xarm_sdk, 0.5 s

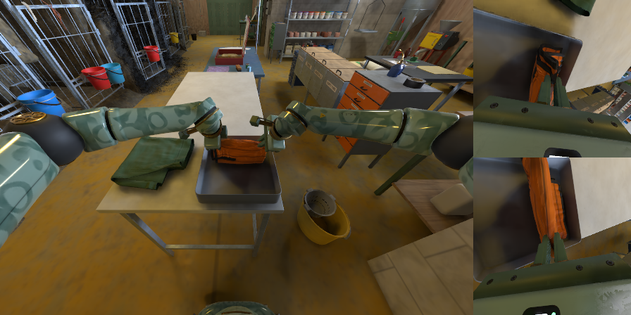R 617 -94 179, 51 29 -81, 84 1 54, 8. L 621 72 182, 53 -4 -85, 85 1 53, 8. Base. Head 0 45. Camera 151 0 567, 71 0 -71, 0 -100 0
right.set_servo_cartesian([616.8, -93.7, 178.7, 146.5, -14.0, 99.9])
right.set_gripper_position(66)
left.set_servo_cartesian([620.5, 71.9, 182.1, 147.8, 2.2, 89.6])
left.set_gripper_position(59)
base.move(0.0, 0.0, 0.0)
head.move(-0.1, 45.1)

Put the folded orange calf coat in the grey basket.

right.set_servo_cartesian([605.3, -94.0, 167.7, 148.0, -13.6, 99.1])
right.set_gripper_position(46)
left.set_servo_cartesian([609.5, 72.0, 171.3, 149.4, 2.2, 89.6])
left.set_gripper_position(31)
base.move(-0.1, 0.0, 0.0)
head.move(-0.1, 44.9)
